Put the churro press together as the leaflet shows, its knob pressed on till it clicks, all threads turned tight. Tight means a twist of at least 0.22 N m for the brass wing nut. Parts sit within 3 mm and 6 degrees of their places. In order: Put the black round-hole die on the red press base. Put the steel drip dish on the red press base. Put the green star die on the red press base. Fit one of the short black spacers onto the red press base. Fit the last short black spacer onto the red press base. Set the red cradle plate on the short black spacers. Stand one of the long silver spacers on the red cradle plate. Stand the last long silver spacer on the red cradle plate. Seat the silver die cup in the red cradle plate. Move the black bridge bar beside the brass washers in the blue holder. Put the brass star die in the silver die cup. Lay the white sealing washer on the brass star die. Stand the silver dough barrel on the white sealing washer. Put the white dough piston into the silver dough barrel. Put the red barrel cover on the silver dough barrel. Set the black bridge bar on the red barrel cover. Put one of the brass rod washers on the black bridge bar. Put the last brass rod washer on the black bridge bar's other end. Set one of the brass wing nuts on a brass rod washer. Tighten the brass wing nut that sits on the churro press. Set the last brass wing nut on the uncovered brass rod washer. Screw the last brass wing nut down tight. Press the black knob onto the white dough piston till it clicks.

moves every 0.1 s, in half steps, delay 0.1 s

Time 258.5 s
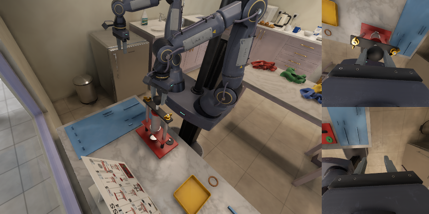C545 R454602471500600500433500574052e527523491 L512611368500600499423500564046e579519389

hold
hold
hold
hold
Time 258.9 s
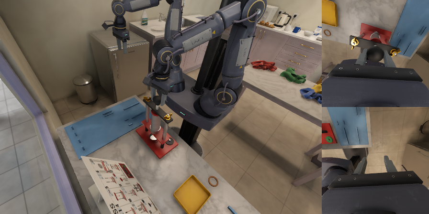C545 R454602471500600500433500574052e527523491 L512612368499600499423500564046e579519389

L505516498
L505510498
L504500497
L503488499
L503478499
